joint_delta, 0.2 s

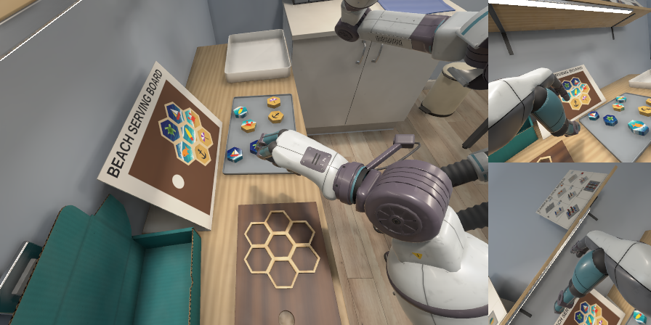R joints 105 56 -22 133 -144 77 -47, 680 -237 489, 74 67 3, 66 -74 11, 119, tips 21 -14 152, 30 130 154, 6 130 155. L joints 80 46 -17 122 64 -63 30, 748 158 183, 34 -53 -78, -80 27 -54, 39, tips 22 -17 153, 22 -97 155, 8 -55 93. Torso joints 292. Camera 771 471 571, 10 -61 -78, -99 -2 -11

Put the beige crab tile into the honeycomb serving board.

R499501501500501499500500 L565465424444576492316501t500500500i499498500m500500501
